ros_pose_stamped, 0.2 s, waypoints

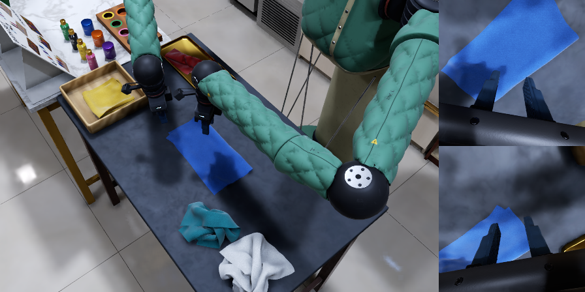R 711 -111 98, -10 -2 -99, -32 -95 5, 36. L 616 19 120, 2 0 -100, -74 -67 -2, 36. Base. Camera 992 712 1104, -30 -50 -81, -86 51 0
right_pose: {position: {x: 0.7110, y: -0.1110, z: 0.0981}, orientation: {x: 0.986, y: -0.162, z: -0.048, w: 0.016}}
right_gripper: {position: 0.0356}
left_pose: {position: {x: 0.6160, y: 0.0192, z: 0.1196}, orientation: {x: -0.914, y: 0.405, z: -0.009, w: 0.006}}
left_gripper: {position: 0.0355}
base: {forward: 0.0000, left: 0.0000, turn_left: 0.000}

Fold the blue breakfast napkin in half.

right_pose: {position: {x: 0.7092, y: -0.1087, z: 0.0895}, orientation: {x: 0.993, y: -0.105, z: -0.050, w: 0.013}}
left_pose: {position: {x: 0.6080, y: -0.0039, z: 0.1132}, orientation: {x: -0.945, y: 0.328, z: -0.016, w: 0.005}}
